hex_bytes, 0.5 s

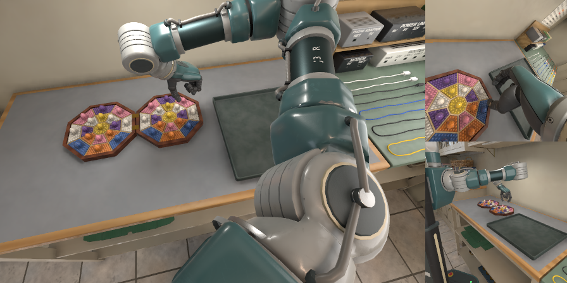R -85 412 439, -2 100 1, 71 1 70, 36, tips 15 21 125, 24 72 125, 6 72 125, -10 40 66, -21 39 60. Base. Head -46 57. Camera 1342, 0 84 54, 100 0 0

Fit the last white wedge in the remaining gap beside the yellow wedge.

6858F474D7F67FE8BB9EE800800800800800800800800800800800800800800800800800800800800
